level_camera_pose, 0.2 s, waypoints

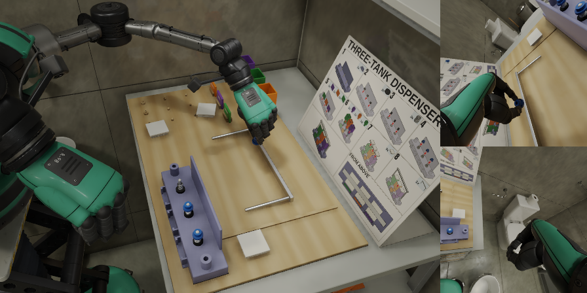R -142 408 292, -1 100 1, 95 1 -31, 0, tips 15 37 123, 18 48 125, 7 44 68, -10 41 61, -22 40 55. L 95 624 710, 23 97 12, -45 -1 89, 4, tips 15 -32 124, 16 -59 126, 6 -44 67, -10 -41 60, -21 -40 54. Base. Camera 729, 0 68 73, 100 0 0
R464602323499600501595501469000t500500500i500500500m500500500r500500500l500500500 L524656427523597512455499589004t500500500i500500500m500500500r500500500l500500500 B500500500

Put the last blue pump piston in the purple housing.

R464602323500600501595501469000t500502499i500501500 L512651421523597512456499590000t502491498i501508498m500500499r499499498
